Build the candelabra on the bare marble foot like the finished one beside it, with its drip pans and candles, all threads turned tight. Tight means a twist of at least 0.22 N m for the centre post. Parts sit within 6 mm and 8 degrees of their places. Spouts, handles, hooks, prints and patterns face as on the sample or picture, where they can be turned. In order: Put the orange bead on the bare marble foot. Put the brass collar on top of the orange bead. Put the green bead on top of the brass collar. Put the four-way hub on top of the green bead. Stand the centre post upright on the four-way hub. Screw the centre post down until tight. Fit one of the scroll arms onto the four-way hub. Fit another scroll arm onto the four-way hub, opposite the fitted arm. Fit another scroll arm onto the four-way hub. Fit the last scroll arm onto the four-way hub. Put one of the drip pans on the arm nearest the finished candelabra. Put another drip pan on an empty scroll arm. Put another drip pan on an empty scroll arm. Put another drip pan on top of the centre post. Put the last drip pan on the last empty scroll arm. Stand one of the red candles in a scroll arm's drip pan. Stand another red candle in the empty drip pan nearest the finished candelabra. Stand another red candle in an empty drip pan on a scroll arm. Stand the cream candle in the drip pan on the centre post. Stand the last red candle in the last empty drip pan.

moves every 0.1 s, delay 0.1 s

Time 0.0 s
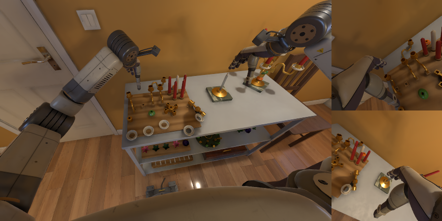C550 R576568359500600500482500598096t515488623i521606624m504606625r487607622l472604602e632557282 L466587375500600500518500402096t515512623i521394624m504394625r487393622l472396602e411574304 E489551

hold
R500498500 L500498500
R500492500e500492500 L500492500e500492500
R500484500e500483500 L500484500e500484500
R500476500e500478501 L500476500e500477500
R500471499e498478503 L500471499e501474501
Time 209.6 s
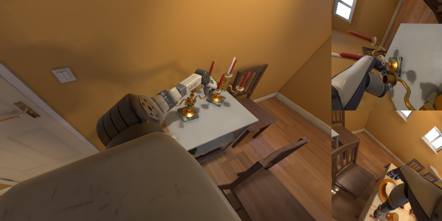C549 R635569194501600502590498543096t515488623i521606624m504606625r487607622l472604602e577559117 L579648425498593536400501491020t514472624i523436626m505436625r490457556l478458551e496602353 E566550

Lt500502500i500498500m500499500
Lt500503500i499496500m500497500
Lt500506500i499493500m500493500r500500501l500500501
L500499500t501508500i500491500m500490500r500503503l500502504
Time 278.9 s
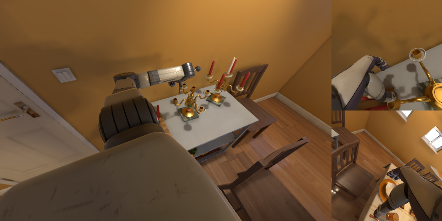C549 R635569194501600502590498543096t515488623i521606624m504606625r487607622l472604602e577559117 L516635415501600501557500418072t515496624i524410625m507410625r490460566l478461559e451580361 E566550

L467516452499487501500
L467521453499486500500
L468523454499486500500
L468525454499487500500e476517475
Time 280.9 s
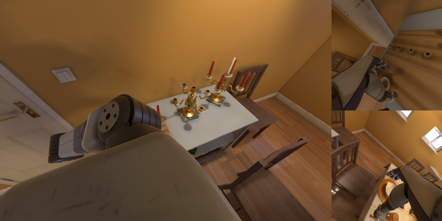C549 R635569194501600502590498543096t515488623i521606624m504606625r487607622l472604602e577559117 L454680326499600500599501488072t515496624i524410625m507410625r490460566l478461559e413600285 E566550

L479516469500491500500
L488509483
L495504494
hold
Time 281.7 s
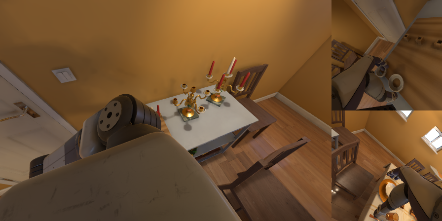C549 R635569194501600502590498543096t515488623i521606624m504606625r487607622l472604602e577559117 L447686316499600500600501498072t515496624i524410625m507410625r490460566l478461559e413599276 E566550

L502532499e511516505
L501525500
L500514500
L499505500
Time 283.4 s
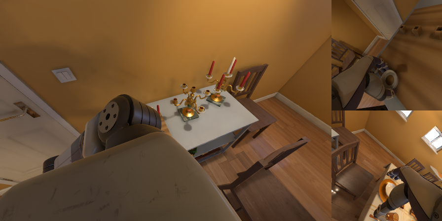C549 R635569194501600502590498543096t515488623i521606624m504606625r487607622l472604602e577559117 L448696315499600499600501498053t515489624i524421626m506420626r490460566l478461559e416604278 E566550

Lt501483498i499505499m500507498r500500497
Lt501485498l501499497
L500492501t501485498i500508499m500509498r500500497
L502477502500501500500r500500497l500500498
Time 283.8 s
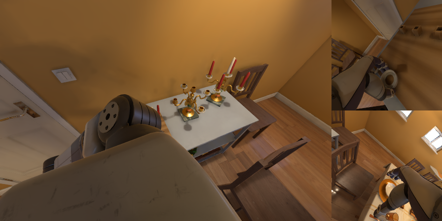C549 R635569194501600502590498543096t515488623i521606624m504606625r487607622l472604602e577559117 L448696316499600499600501498051t515486624i524421625m506420625r490460563l479460556e416604277 E566550

L510468510500505500500l500500498
L523467523500511500500r500500497l500500498e500502515
L534471534500516500500e508512522
L539473539500518500500r500499497l500499498
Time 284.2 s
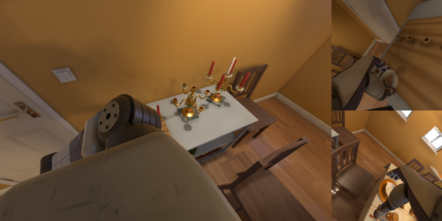C549 R635569194501600502590498543096t515488623i521606624m504606625r487607622l472604602e578559117 L455683323499600499599501485050t515486624i524421625m507420625r490460559l479460554e416604282 E566550

L539474539500518500500
L538474539500518500500
L538473538500518500500r500499498l500499498e512508546
L538473537500518500500e513505547
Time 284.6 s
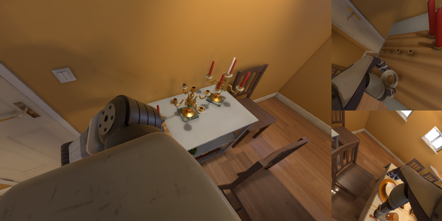C549 R635569194501600502590498543096t515488623i521606624m504606625r487607622l472604602e577559117 L471673338499600499592501462050t515486624i524421625m507420625r490459557l478459552e420608297 E566550

L538473538500518500500e514500553
L538474538500518499500r500498499e516497552
L538474538500518499500e518496549
L538474538500518500500e520496544
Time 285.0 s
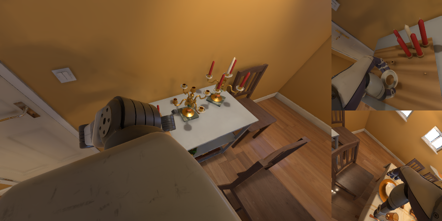C549 R635569194501600502590498543096t515488623i521606624m504606625r487607622l472604602e577559117 L485663353499600499580500440050t515486624i524421625m507420625r490457556l478458551e426608317 E566550

L539473539500518500500e522494543
L538473538500518499500e522491541
L538473538500518499500e522489539
L538473538500518499500e522488536
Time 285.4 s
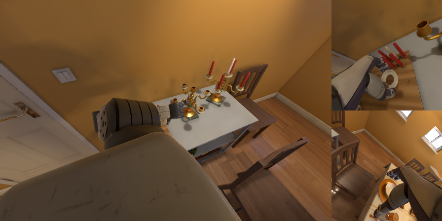C549 R635569194501600502590498543096t515488623i521606624m504606625r487607622l472604602e577559117 L501652368500600499563500422050t515486624i524421625m507420625r490457556l478458551e435605333 E566550

L538473538500518500500e523486535
L539473538500519500500e523484533
L538474537500518500500e522483531
L538473538500518499500e522482528
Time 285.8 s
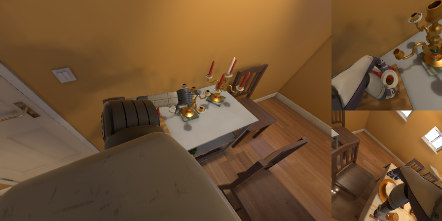C549 R635569194501600502590498543096t515488623i521606624m504606625r487607622l472604602e577559117 L516642383499600499542500409050t515486624i524421625m507420625r490457556l478458551e445599347 E566550

L538473539500518499500e523482527
L538473538500518499500e523483523
L538473538500518499500e524483521
L538472538501518499500
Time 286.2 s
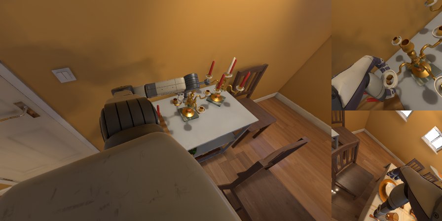C549 R635569194501600502590498543096t515488623i521606624m504606625r487607622l472604602e577559117 L531631398499600499518499402050t515486624i524421625m507420625r490457556l478458551e454592356 E566550

L537474537501518499500
L538474537500518499500
L533483532500515499500
L524499523500511499500
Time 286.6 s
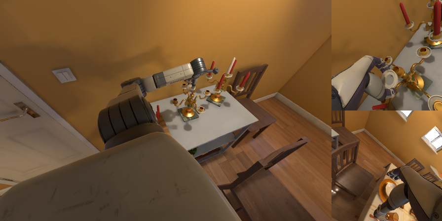C549 R635570194501600502590498543096t515488623i521606624m504606625r487607622l472604602e577559117 L545621412500600499495499400050t515486624i524421625m507420625r490457556l478458551e466588362 E566550

L514509513500507500500
L506508505
hold
L499501499501499499500
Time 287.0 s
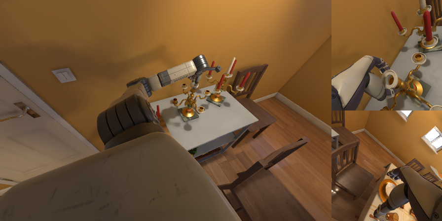C549 R635570194501600502590498543096t515488623i521606624m504606625r487607622l472604602e577559117 L549624416499600499489499401050t515486624i524421625m507420625r490457556l478458551e469589362 E566550

hold
hold
L500504499
L500509498501500500500
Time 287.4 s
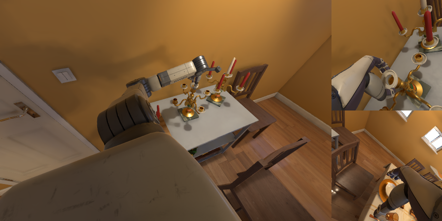C549 R635570194501600502590498543096t515488623i521606624m504606625r487607622l472604602e577559117 L549625415500600500490500401050t515486624i524421625m507420625r490457556l478458551e468589362 E566550

L500512498
L500510499
L500506500
hold
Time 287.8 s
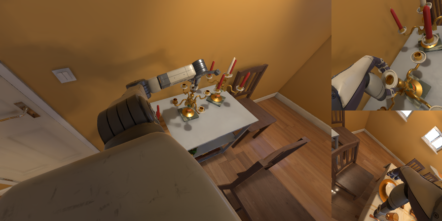C549 R635570194501600502590498543096t515488623i521606624m504606625r487607622l472604602e577559117 L549628415500600500490500401050t515486624i524421625m507420625r490457556l478458551e468591361 E566550

hold
L500500500
hold
L500503500
L500507500
L500511500
